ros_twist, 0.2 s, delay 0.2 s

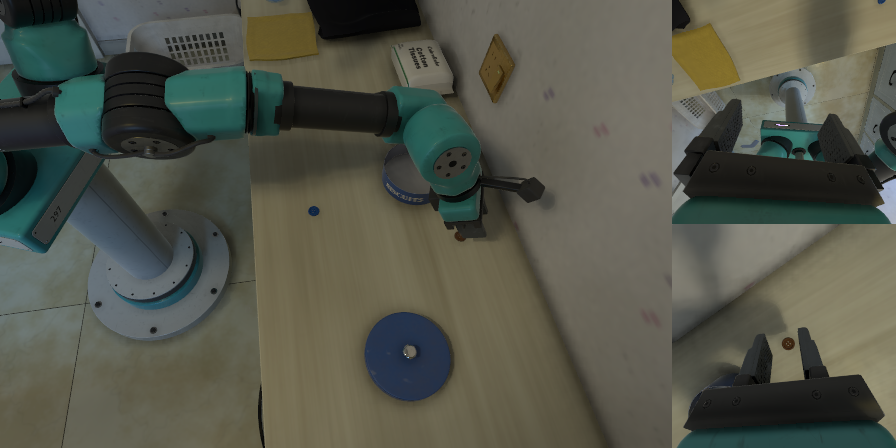R 948 -75 61, 51 -1 -86, -3 -100 0, 35. L 510 147 304, 0 0 -100, -9 -100 0, 94. Camera 779 -440 625, -9 48 -87, 98 20 1

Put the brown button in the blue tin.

right_twist: {linear: {x: 0.000, y: 0.000, z: 0.000}, angular: {x: 0.00, y: 0.00, z: 0.00}}
right_gripper: {position: 0.035}
left_twist: {linear: {x: 0.000, y: 0.000, z: 0.000}, angular: {x: 0.00, y: 0.00, z: 0.00}}
left_gripper: {position: 0.094}
